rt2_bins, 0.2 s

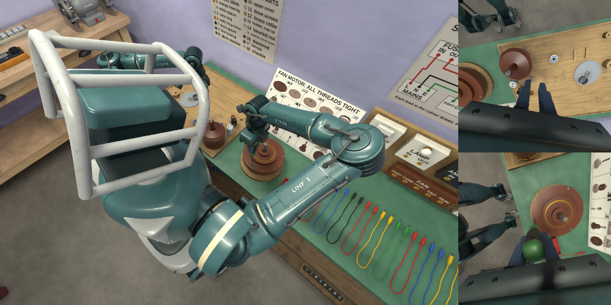R 364 -42 240, 0 0 -100, 100 1 0, 29. L 406 285 232, 0 0 -100, 39 92 0, 17. Base. Camera -10 -288 928, 36 37 -85, 68 -74 -3

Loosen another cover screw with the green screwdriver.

0 127 128 128 128 128 209 254 128 128 128 128 128 128 216 128 128 128
